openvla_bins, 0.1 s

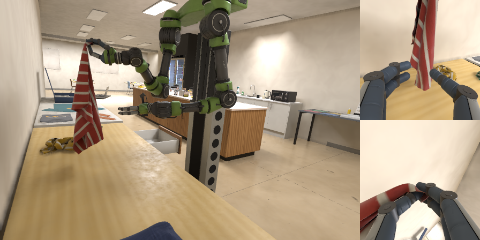R -455 -384 990, -85 -53 -8, 50 -83 23, 0, tips 0 -3 144, 12 1 146, -12 2 146. L -308 -53 1054, -99 7 -9, -10 -21 97, 35, tips 0 26 145, 12 -25 147, -12 -26 147. Base. Camera 1309, 7 -98 -21

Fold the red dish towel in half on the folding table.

128 128 128 128 128 128 0 128 128 128 128 128 128 128 128 128 125 130 119 127 140 132 67 128 128 128 128 128 128 128 128 128 128 128 128
